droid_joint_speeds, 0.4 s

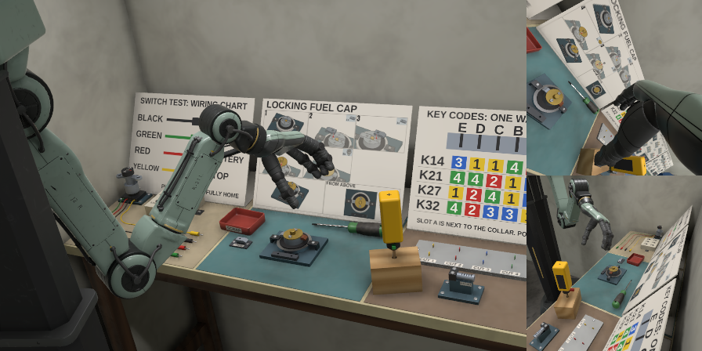R joints 48 9 126 -4 -87 -37, 416 -412 216, -13 -47 -87, 93 -37 6, 105, tips 20 -6 149, 27 118 150, 5 118 150, -16 119 145. Torso joints 705. Camera -899 -640 949, 86 21 -46, 15 -98 -16

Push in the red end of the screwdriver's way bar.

[0.40, -0.03, -0.09, 0.42, 0.23, -0.95, 0.09, 0.000, 0.000, 0.000, 0.000, 0.000, 0.000, 0.000, 0.000, 0.000, 0.000, 0.000, 0.000, 0.000]
